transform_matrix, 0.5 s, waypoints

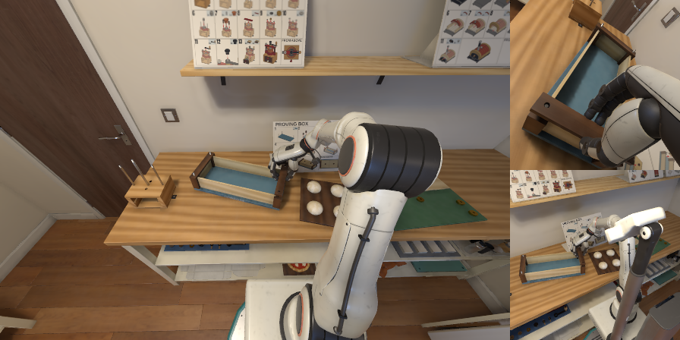R 598 27 1015, -1 0 -100, 30 95 0, 30, tips 21 37 177, 34 88 178, 8 89 178, -14 60 80, -31 60 72. Base. Head 0 44. Camera 24 156 1615, 72 0 -70, 0 -100 0
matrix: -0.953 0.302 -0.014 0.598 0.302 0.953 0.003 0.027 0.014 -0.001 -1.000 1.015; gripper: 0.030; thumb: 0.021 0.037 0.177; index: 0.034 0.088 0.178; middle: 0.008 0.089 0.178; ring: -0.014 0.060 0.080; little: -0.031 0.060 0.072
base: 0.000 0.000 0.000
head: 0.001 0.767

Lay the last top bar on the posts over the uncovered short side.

matrix: -0.945 0.326 0.003 0.598 0.326 0.945 0.005 0.029 -0.001 0.006 -1.000 1.012; gripper: 0.015; thumb: 0.024 0.072 0.166; index: 0.032 0.071 0.173; middle: 0.008 0.074 0.172; ring: -0.014 0.061 0.079; little: -0.030 0.059 0.072
